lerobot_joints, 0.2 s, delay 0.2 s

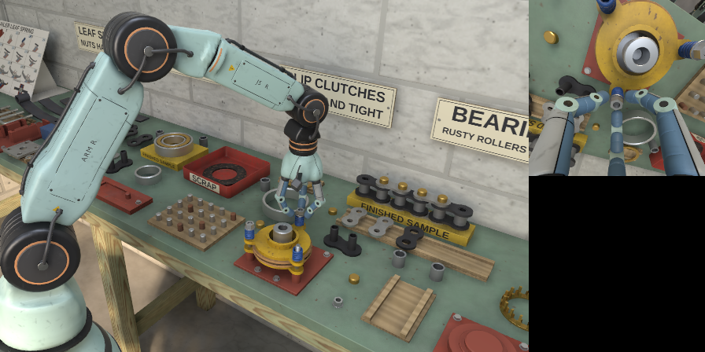R joints 27 19 93 6 58 -114, 444 -225 111, 0 0 -100, 9 100 0, 28, tips 0 -21 147, 19 11 147, -19 11 147. Torso joints 160. Base. Camera -337 -685 707, 71 51 -49, 59 -81 0
{"j1.pos": 26.9, "j2.pos": 19.3, "j3.pos": 92.6, "j4.pos": 5.9, "j5.pos": 57.9, "j6.pos": -114.2, "grip.pos": 19, "thumb_x.pos": 0.0, "thumb_y.pos": -21.4, "thumb_z.pos": 146.7, "index_x.pos": 19.2, "index_y.pos": 11.1, "index_z.pos": 146.9, "middle_x.pos": -19.0, "middle_y.pos": 11.0, "middle_z.pos": 146.9, "t1.pos": 159.9, "forward.pos": 0.0, "left.pos": 0.0, "turn_left.pos": 0.0}

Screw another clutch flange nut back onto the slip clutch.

{"j1.pos": 26.8, "j2.pos": 19.3, "j3.pos": 92.5, "j4.pos": 5.5, "j5.pos": 58.0, "j6.pos": -141.3, "grip.pos": 11, "thumb_x.pos": 0.0, "thumb_y.pos": -15.3, "thumb_z.pos": 146.7, "index_x.pos": 13.2, "index_y.pos": 7.5, "index_z.pos": 147.0, "middle_x.pos": -14.0, "middle_y.pos": 8.0, "middle_z.pos": 146.9, "t1.pos": 159.9, "forward.pos": 0.0, "left.pos": 0.0, "turn_left.pos": 0.0}
